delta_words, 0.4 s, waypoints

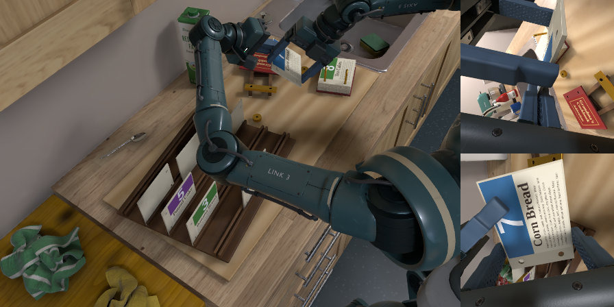R 81 680 838, -62 79 5, 78 62 -7, 89. L 55 664 895, 73 54 41, -62 78 6, 3. Base. Camera 878, -6 76 65, 100 8 0

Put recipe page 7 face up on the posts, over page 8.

R down 1 tipaway 0 close 6 L left 1 near 1 tipaway 0 open 10 B500500500
